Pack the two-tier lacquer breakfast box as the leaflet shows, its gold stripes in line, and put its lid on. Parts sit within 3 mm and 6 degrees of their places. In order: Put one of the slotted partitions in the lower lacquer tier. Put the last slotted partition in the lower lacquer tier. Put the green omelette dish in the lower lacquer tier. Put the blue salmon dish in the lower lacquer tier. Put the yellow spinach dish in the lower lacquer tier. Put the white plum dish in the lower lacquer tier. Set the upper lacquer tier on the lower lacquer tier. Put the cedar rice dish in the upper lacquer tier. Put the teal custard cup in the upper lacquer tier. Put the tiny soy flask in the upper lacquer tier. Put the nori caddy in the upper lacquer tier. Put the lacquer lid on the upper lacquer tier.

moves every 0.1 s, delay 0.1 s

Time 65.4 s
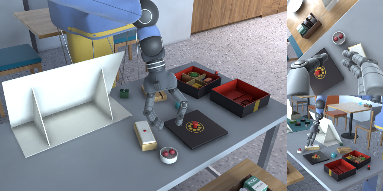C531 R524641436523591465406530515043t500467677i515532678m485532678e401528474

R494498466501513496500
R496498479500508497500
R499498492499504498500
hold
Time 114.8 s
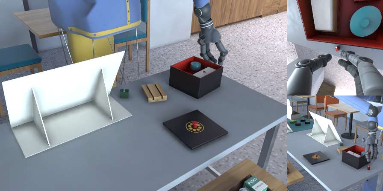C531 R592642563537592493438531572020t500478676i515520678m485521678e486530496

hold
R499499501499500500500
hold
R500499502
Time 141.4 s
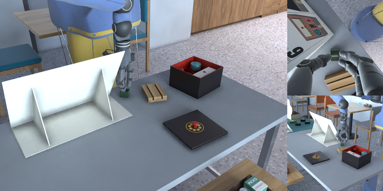C531 R482651517500600500517500598021t500477677i515521678m485521678e390528475

R502503501500496500500
R502502501500496500500
R501501501
hold
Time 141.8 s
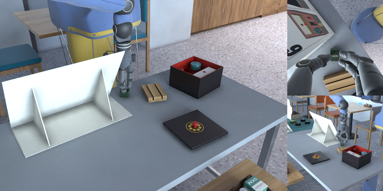C531 R482652517500600500513500599021t500477677i515521678m485522678e391528475

hold
Rt500501500i500496500m500495500
Ri500495500m500494500
R500499502500499500500i500495500
Ri500495500m500499500
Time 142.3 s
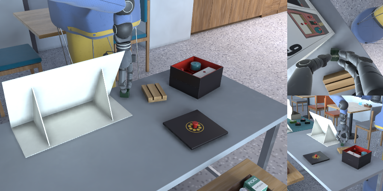C531 R482652517500600500513500599019t500478677i515519678m485519679e391529475

R500499501t500503499i500499499m500498499
Rt500506498i500497499m500496498
hold
Rt500506498i500497499m500495498
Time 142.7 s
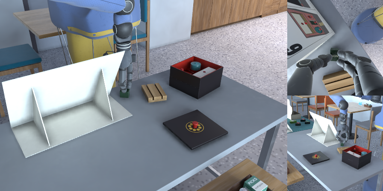C531 R482652517500600500512500599013t500481676i515516678m485516678e391529475

Ri500497499
Rt500504499i500497499m500496499
Ri500496499m500495499
R501498501t500505498i500496498
R503494502t500506498i500495498m500494498
R506487503
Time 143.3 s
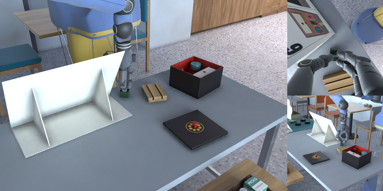C531 R483652517500600500512500599008t500483675i515514677m485514677e391529475

R514480506499501500500e511486501
R524475508499502500500e522481501
R532471512500504500500e528481501
R535469514500508500500e532481502
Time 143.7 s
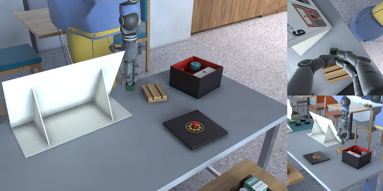C531 R491643520500600500514500599008t500483676i515514677m485514677e398523475

R536468515500510500500e535478505
R536468516500511501500e538464510
R538468517500511500500e537464512
R539470517500511500500e534475510
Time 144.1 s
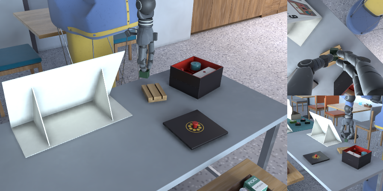C531 R507629526500600500529500596008t500483676i515514677m485514677e415510478

R538476517500511500500e534485509
R540481517500512500500e537489509
R541487518501513500500e539494509
R543493519500513500500e541498509
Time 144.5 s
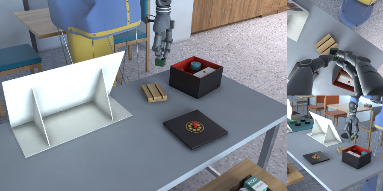C531 R522620533500600500544500590008t500483676i515514677m485514677e433500483

R543500520500513500500e544504510
R545504520500513499500e545507511
R543507519500513499500e542509511
R539508518500512499500
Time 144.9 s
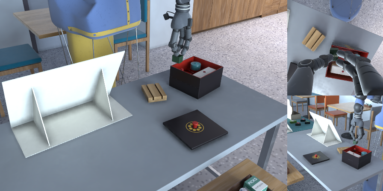C531 R544620542499600500563500577008t500483676i515514677m485514677e454500489

R529505513500508499500
R518503509500505499500
R507500505
R501499502
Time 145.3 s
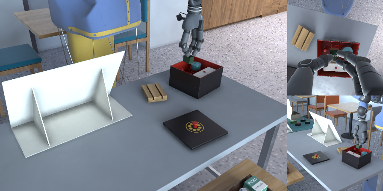C531 R556623547500600501572500570008t500483676i515514677m485514677e467503493

hold
hold
R502503502499500504500e513495508
R504507503498500508500e526489518
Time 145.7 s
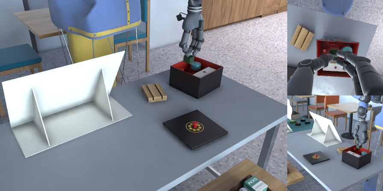C531 R556623547499600501572500570008t500483676i515514677m485514677e467503493

R507511504497500511500e539486528
R506516504497500513500e546488534
R504518503498500509500e534491527
R501516501499500504500e517499513
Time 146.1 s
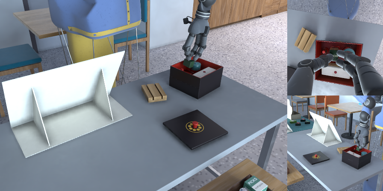C531 R558630548483598497571515569008t500483676i515514677m485514677e483497504

R498508500e506503503
hold
hold
R501499502
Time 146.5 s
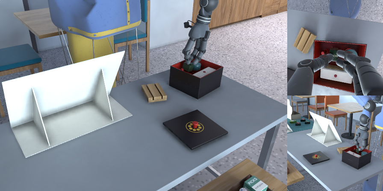C531 R558633547481598497570516569008t500483676i515514677m485514677e487497508

hold
hold
R500500502
R500501502500500499500
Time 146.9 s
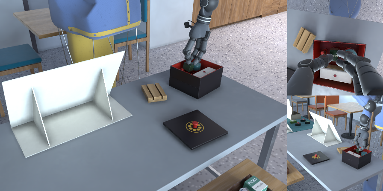C531 R558633547481598497570516569008t500483676i515514677m485514677e487497508

R500502502
R500503502
R502503502
R504501501
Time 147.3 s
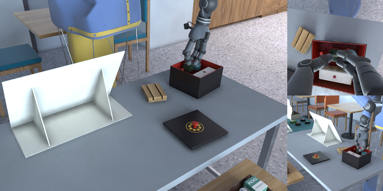C531 R558635548482598497571515569008t500483676i515514677m485514677e487498507

R501500501500500496500
R497500501500500493500
R494501500500500491500t500506498i500495499m500495499
R495501501501500491500
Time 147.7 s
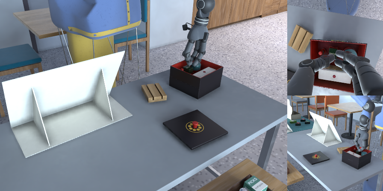C531 R558636547488599497571511569000t500489674i515510676m485509676e484499505

R494502501501500491500t500496503i500502502m500502502
R495502502501500492500t500498503i500500502m500500502
R496501502501500495500i500499502
Rt500502501i500497501m500498501
